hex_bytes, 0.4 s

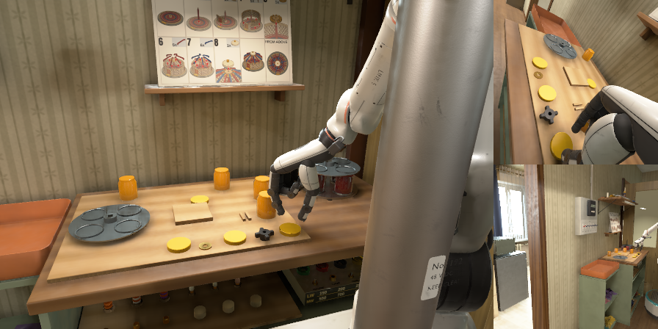R 115 375 751, 1 100 0, -87 0 49, 19, tips 22 38 177, 22 95 178, 9 62 106, -14 57 94, -30 56 84. Base. Camera 443, 0 32 95, 100 -1 0

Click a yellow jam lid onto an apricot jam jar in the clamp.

7F87F98B0800800800D9C800800800800800800800800800800800800800800800800800800
